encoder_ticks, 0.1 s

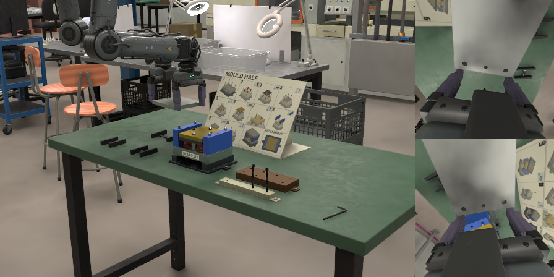R joints -16 4 -2 105 -37 -89 -50, 319 -216 174, 0 -5 -100, 100 -1 0, 94. L joints 2 1 -45 87 -4 -90 -41, 320 -18 168, -1 5 -100, -100 0 1, 93. Torso joints 766. Base. Camera -689 -1854 622, 53 80 -29, 83 -56 -2
1866,2097,2025,3240,1631,1041,1482,94,2066,2056,1531,3042,2008,1019,1577,93,766,0,0,2048

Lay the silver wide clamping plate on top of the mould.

1866,2066,2037,3239,1620,1044,1466,94,2061,2038,1532,3045,2007,1038,1578,94,766,-7,-21,2059
